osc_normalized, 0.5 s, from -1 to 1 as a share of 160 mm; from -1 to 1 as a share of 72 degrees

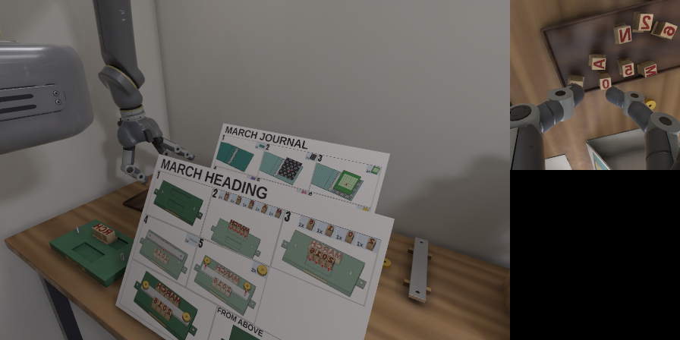R 473 273 906, 13 -3 -99, 97 -20 13, 25, tips 0 -25 176, 30 125 157, 0 23 178, -30 125 157. Base. Camera -3 -373 1265, 78 47 -42, 52 -85 2

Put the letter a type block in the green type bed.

[0.112, 0.082, -0.231, 0.000, -0.001, -0.003, 0.66, 0.000, 0.000, 0.000, 0.000, 0.000, 0.000, 0.000, 0.000, 0.000, 0.000, 0.000, 0.000, 0.000, 0.000, 0.000]
